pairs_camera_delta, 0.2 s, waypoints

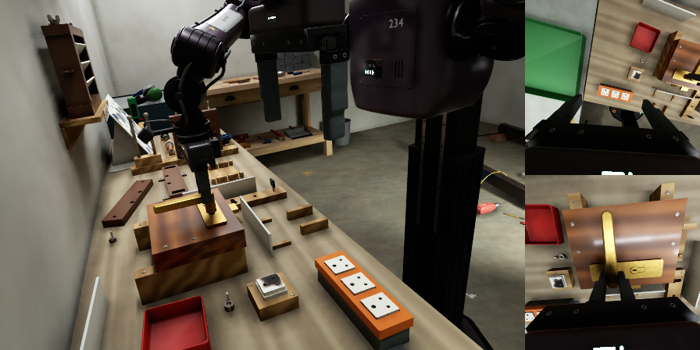R -118 41 717, 11 92 37, -34 -32 88, 20. L 42 -65 395, 11 92 37, -48 -28 83, 110. Base. Camera 445, -11 -92 -37

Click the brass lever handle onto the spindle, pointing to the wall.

R: position x=+0 y=+4 z=+1 rotation rx=-0.1 ry=+0.0 rz=+0.1 grip=-20 | L: position x=+0 y=+0 z=+0 | base forward=+0 left=+0 turn_left=+0.0
